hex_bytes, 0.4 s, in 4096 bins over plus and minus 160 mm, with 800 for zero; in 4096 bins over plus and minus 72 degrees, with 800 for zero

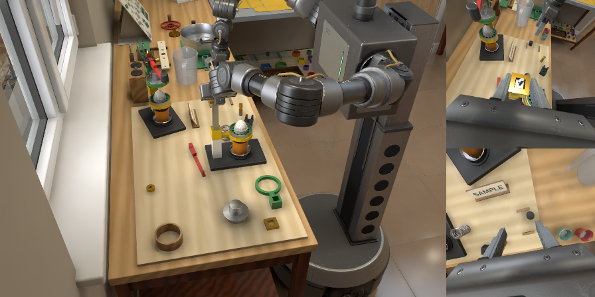R -49 882 1567, -17 98 -3, -17 0 99, 61. L -41 758 1205, -14 67 73, 98 0 19, 39. Base. Camera 1046, -1 63 77, 100 2 0

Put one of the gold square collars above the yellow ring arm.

80080080080080080072763180199E800800800BC5800800800
